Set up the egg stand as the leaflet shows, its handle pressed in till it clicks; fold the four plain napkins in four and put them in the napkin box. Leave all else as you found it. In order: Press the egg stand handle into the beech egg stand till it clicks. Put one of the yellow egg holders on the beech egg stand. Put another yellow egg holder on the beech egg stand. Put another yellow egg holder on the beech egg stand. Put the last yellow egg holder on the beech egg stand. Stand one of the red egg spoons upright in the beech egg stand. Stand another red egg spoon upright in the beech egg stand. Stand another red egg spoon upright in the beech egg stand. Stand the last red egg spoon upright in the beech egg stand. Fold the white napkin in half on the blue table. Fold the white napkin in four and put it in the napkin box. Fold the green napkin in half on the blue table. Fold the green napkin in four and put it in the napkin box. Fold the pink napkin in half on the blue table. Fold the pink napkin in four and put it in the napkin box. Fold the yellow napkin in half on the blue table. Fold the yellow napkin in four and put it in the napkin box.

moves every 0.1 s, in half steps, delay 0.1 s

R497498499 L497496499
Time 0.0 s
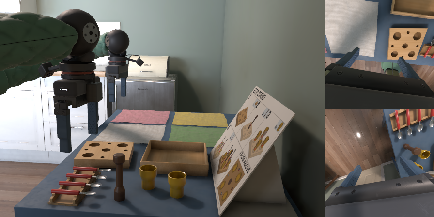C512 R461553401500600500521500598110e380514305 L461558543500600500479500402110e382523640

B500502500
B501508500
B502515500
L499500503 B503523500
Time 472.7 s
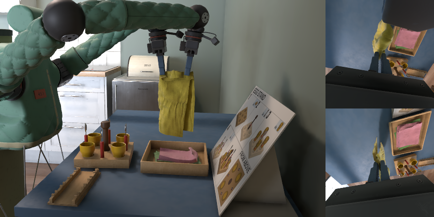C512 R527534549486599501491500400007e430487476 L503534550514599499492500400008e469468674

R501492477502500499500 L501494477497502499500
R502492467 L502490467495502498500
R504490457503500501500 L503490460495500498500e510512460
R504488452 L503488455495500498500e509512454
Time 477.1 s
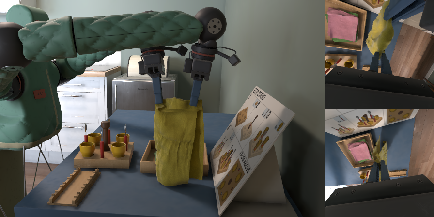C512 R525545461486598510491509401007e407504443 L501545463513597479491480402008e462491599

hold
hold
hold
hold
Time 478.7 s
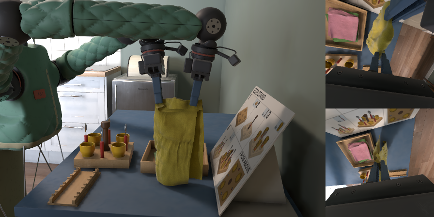C512 R525545461485598510491509401007e405486451 L501545463513597479491480402008e462491599

R497490504501500502500e524518507 L497488504
R497486504503500505500e530530504 L499482503496500502500
R497482504502500508500e534530509 L499478503495500503500
R498480505501500511500 L500472504493500504500
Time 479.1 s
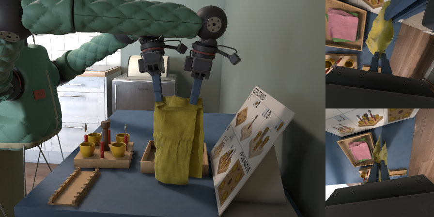C512 R525543461483598511491510401007e407488452 L501543463513596477491478403008e462490600

R499480507502500512500 L501468506493500504500
R499482507502500512500 L499470507
R497486506501500515500 L499472507499500503500
R496490505501500518500e551514536 L498474505500500504500
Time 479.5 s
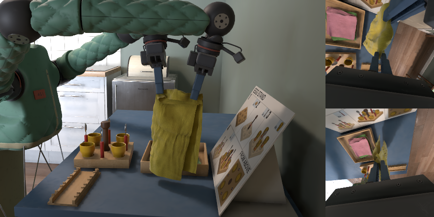C512 R525540462473595513490510401007e412488456 L502536464510596473492474404008e463489602

R497490506501500518500e555508543 L501476506500500504500
R497496504500500500500e521516509 L497496504500500500500
hold
hold
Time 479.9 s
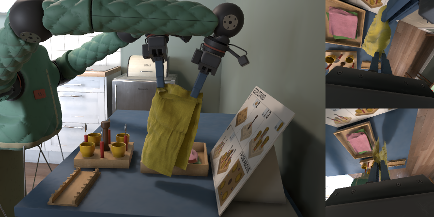C512 R525540462469594513489510401007e414488457 L502535464509596473493474404008e463489602

hold
hold
hold
hold
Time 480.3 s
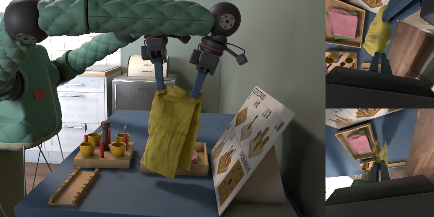C512 R525540462469594513490511401007e414488457 L502535464509596473493474404008e463489602

hold
hold
hold
hold
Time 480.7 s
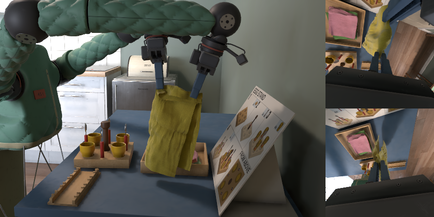C512 R525539462469594513490511401007e414488457 L502535464509596474493474404008e463489602

hold
hold
hold
hold
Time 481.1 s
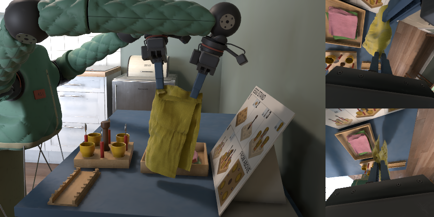C512 R525539462469594513490511401007e414488457 L502535464509596473493474404008e463489602

hold
hold
hold
hold
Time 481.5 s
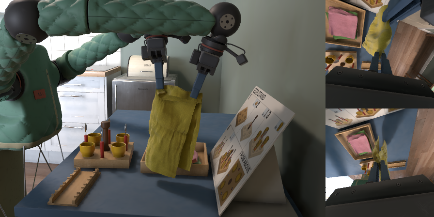C512 R525539462469594513490511401007e414488457 L502535464509596473493474404008e463489602

R497492504 L498494505
R499488507 L500490509497500499500
R501480513500498500500 L501480513496500497500
R502474520 L502474520495500496500
R502472524500498500500 L504470523
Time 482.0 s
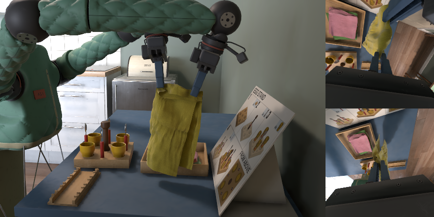C512 R525537463469594513490511401007e414487459 L502533466510595472492473404008e464487606

R503474526498498501500 L505470525496500497500
R504478528499498503500 L504474528
R503482530 L504478532
R500486534501500502500 L502482533e508504511
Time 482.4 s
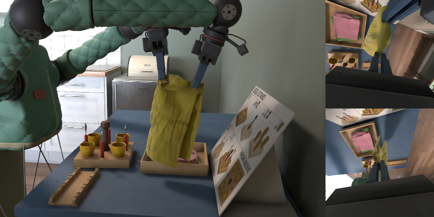C512 R526532469468594512492510401007e416485462 L503528471512595470492471405008e465484612

R500488537501500502500 L503482535e508502514
R501488538500500504500 L502482538e510504518
R501488538500500504500 L502482540e512506518
R501490538500500504500 L502484540e512506518
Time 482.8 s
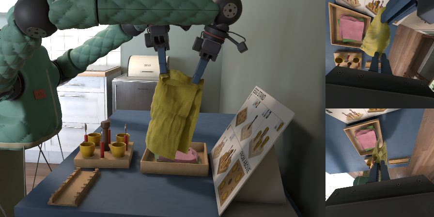C512 R527531476466593513491510401007e418484464 L504525478512595470492471405008e467481619

R498492538500498504500 L501486538e511506519
R498494538500498504500 L502488538e512508518
R499494539500500504500 L502490538e513510520
R501496538500500504500 L502492538e513512520
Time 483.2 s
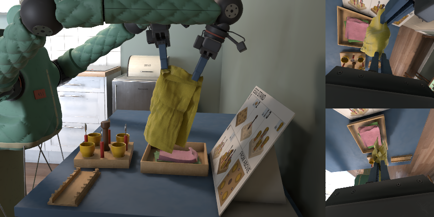C512 R527530484462592513492510401007e421483467 L505523486512595470492471405008e469478627

R501498538501500506500 L501494538e512510521
R501498538501500506500 L502492540e512510521
R501498538500500504500 L502492538e512510518
R498498538500500504500 L502492538e513510520
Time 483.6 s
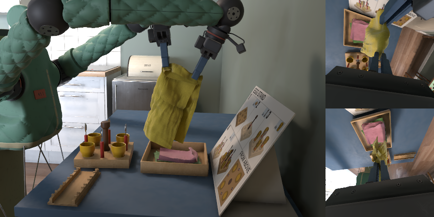C512 R528530491459590513491510401007e424483471 L506522494512595470492471405008e470477635

R498500538500500504500 L502494538e513512520
R499502535500500504500 L501496536e511512519
R499500532500498504500 L501496531
R499498523500498504500 L501494522
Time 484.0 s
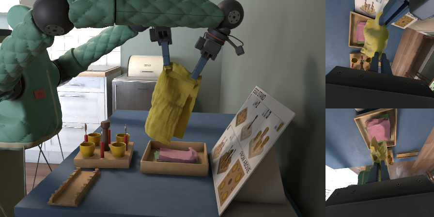C512 R528531499456589513491510401007e426483474 L507521501512595470492471405008e472476642

R497498515 L500496516
R497498506
hold
hold
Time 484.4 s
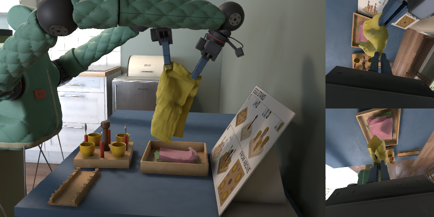C512 R528531501454588513492510401007e427483475 L507521503512595470492471405008e472476643

hold
hold
hold
hold
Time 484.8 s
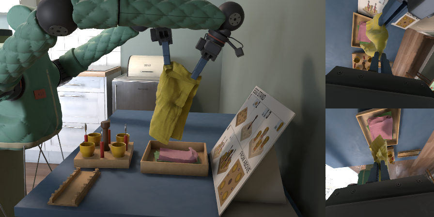C512 R528531501454588513492510401007e427483475 L507521503512595470492471405008e472476643

hold
hold
hold
hold
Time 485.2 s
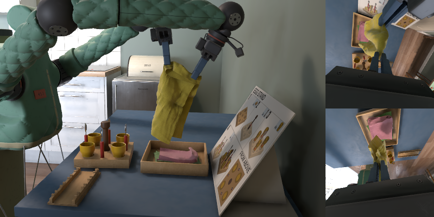C512 R528531501454588513492510401007e427483475 L507521503512595470492471405008e472476643

hold
hold
hold
hold
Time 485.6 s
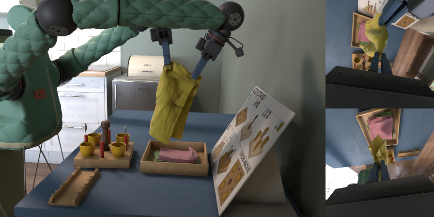C512 R528531501454588513492510401007e427483475 L507521503512595470492471405008e472476643

hold
hold
hold
hold
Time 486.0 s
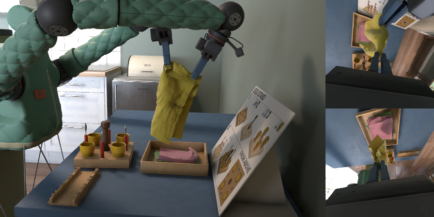C512 R528531501454588513492510401007e427483475 L507521503512595470492471405008e472476643

hold
hold
R499496510 L498496508
R499494519501502497500 L498496517
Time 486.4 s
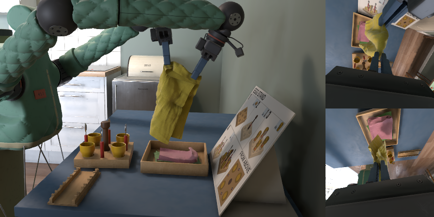C512 R528531501454588513492510401007e427483475 L507521503512595470492471405008e472476644

R499492532499502494500 L498498533503500501500
R501490543498500492500 L497498545504500500500
R500488555497500490500e515494524 L496500555504500500500e507504526
R500490562496502489500e514490526 L497502561506500499500e507502533
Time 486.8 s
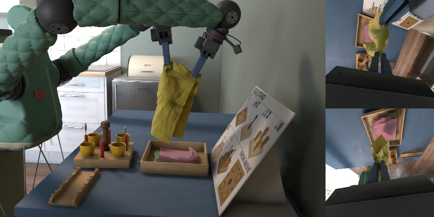C512 R529530511460591512492509401007e426480476 L507522513512596473492474404008e472475651

R501490564496502489500e513494525 L496500564507500501500e507504533
R500490562499502489500e515498524 L495502562507500501500e507506533
R501492561499502489500 L497504561507500501500e508508535
R500494562496502489500 L498504563506500499500e507508537
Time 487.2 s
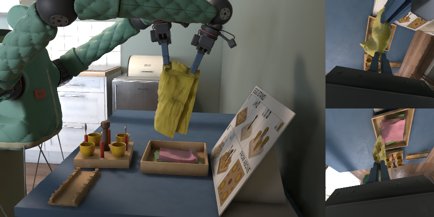C512 R529529523467594511491508401007e425476480 L506523525512597478492478403008e472473661

R498496563496500489500 L495502562506500499500e506506536
R496496564497500490500 L493502563507500501500e507508537
R496496564497502490500 L492504564507500501500e506508536
R495496562494502489500 L493506563506500499500e504508537
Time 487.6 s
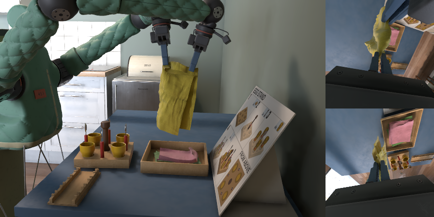C512 R529528536474596508491506401007e425472484 L506524538512598482492483402008e472472672

R493498563494500489500 L493506563506500499500e502508538
R493496563496500489500 L492506564507500501500e502508538
R493496563496500489500 L492508564507500501500
R493496563495500491500 L493508563506502499500
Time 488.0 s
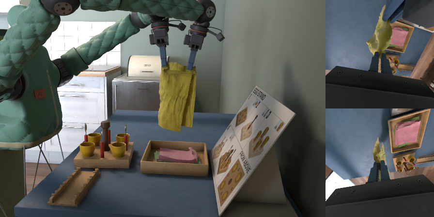C512 R528528549482598504491503400007e425467488 L504527551512598487492488401008e470471682

R493498563496502493500 L493506563506502499500
R495498562497502495500 L495506562506500499500e499508539
R496496564498500496500 L495504562504500500500e497508540
R496496564 L496502564504500500500e496510543
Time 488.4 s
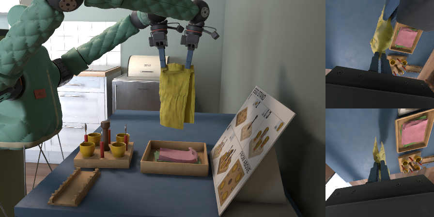C512 R528528562486599502490500400007e427465495 L504528564513599490491492401008e468471693

R497496561499500498500 L498502563504500500500e498514542
R499498560 L499500560504500500500e500516541
R500498562 L499500560504500500500e498516542
R500498562 L500500562e496516543
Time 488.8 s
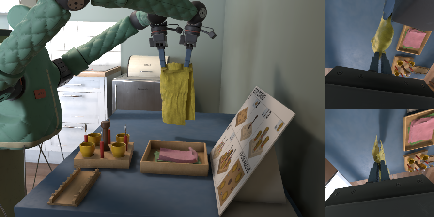C512 R528528576486599501490500400007e430464504 L504529578513599493491495401008e466472704

R498498563 L498500563504500500500e495516544
R498498563 L498498563e494516542
R499500560502502499500 L499498560503500501500e494518542
R501500561 L501500561503500501500e492518543
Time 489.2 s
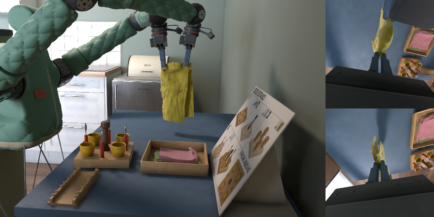C512 R528529590486599502490500401007e434463513 L504530592513599495491496401008e463474716

R502500558 L500500559504502500500
R500502559 L500498559
R499502557 L500500559
R500502559e529518557 L500500559502500499500
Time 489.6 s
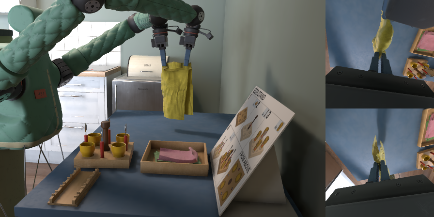C512 R529530603486599502490500401007e437465522 L505530605513599497490498401008e459478727

R500500559e529518562 L503500560
R501500556500500500500e527522558 L502502558503500501500
R501504556e529526557 L501504556
R503508555e529528557 L502506554
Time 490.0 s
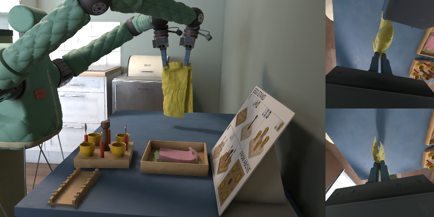C512 R530531617486599501490500401007e440466533 L506532620513599498490499401008e455482737

R502512549e528528551 L502512549
R502514542 L501516543
R502512529 L500512530
R500506516 L499506514
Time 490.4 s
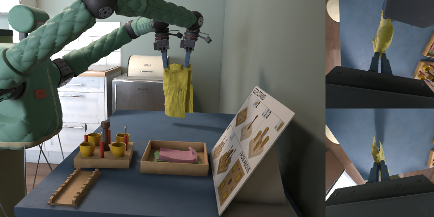C512 R531534626486599501490500401007e443468540 L507535628513599498490499401008e452486745

R497500504 L497500504
hold
hold
hold
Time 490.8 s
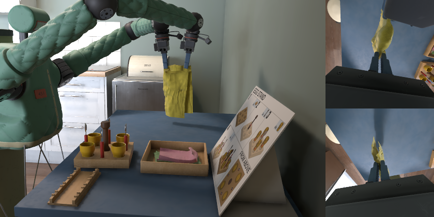C512 R531534626486599502490500401007e443469541 L507535628513599498490500401008e452487746

hold
hold
L498496496e504500495
R496496493 L496496493
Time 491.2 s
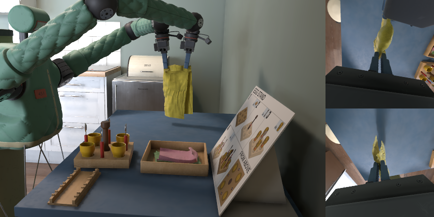C512 R531535626486599502490500401007e443469541 L507535628513599498490500401008e451486745

hold
hold
R497498499
hold
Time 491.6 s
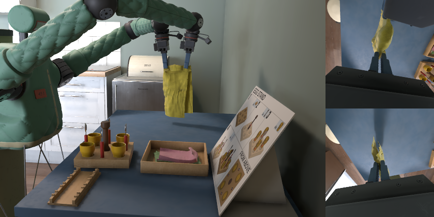C512 R531534626486599502490500401007e443469540 L507535628513599498490500401008e452486745

hold
hold
hold
hold
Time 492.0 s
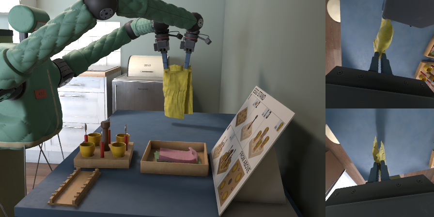C512 R531535626486599502490500401007e443469540 L507535628513599498490500401008e452486745

hold
hold
hold
hold
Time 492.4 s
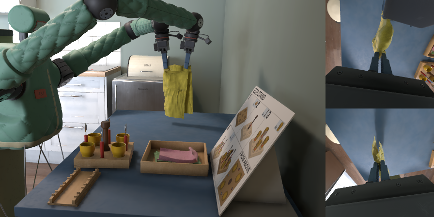C512 R531535626486599502490500401007e443469540 L507535628513599498490500401008e452486745

hold
hold
hold
R496500497 L498500496
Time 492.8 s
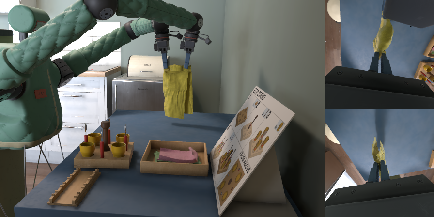C512 R531535626486599502490500401007e443469540 L507535628513599498490500401008e452486745

R496504493 L497504495
R496512489 L496512489
R494520485 L496518484501500497500
R493526479 L497522481
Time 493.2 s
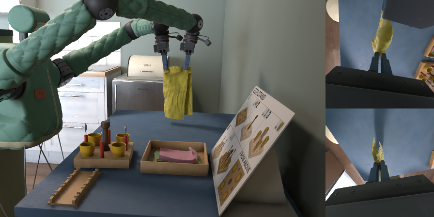C512 R531538624486599502489500401007e444469538 L507538626514599498490500401008e453486744

R492528477 L497524479
R492528477 L496526477
R492528477 L494528476e519506480
R494528476 L495528475
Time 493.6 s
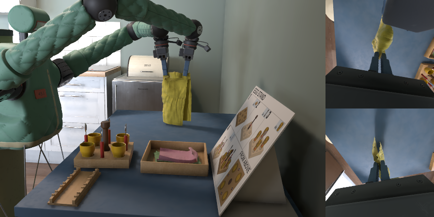C512 R530545619486599502489500401007e444470533 L506545622514599499490500401008e456487741

R494530476 L495526473
R495528473 L495528475
R495528471e511518492 L495530473
R496528472 L494530472
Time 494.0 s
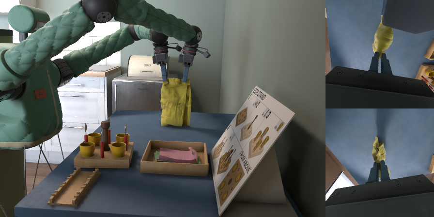C512 R529552614486599502489500401007e444472528 L506551616514599499490500401008e459488736

R495526473 L494526472
R494526472 L496526472
R495524471 L495526471e523508471
R495526471 L495526471e522506470
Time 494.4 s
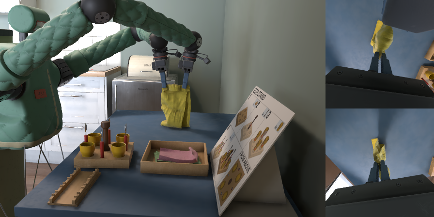C512 R529558608486599502489500401007e444473524 L505558610514599499490500401008e463488731

R495524471 L494522472
R494524472 L495524471
R494524472 L494524469
R494524469 L495524471
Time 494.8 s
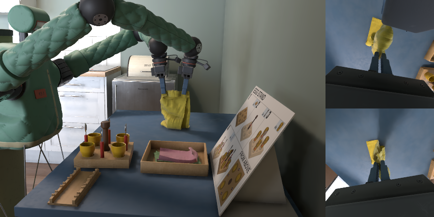C512 R528564602486599502489500401007e444475519 L505564604514599499490500401008e467489726

R494526469 L494524469
R494524469 L494524469
R494522469 L494524469e521510468
R494524469 L494524469e521510463
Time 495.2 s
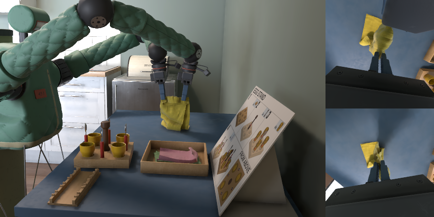C512 R527570596486599502489500401007e444477514 L504570598514599499490500401008e470490719

R494524472 L495522471e522512465
R495524471 L495524471
R494522469 L495524471
R494524469 L495526471
